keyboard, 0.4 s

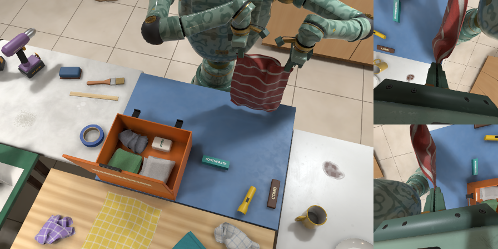R 186 963 822, 13 99 -2, -25 1 -97, 2. L 360 989 776, -14 99 3, 25 0 97, 2. Base. Camera 1368, -2 88 48, 100 2 0

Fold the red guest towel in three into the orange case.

R> x2 L> x1
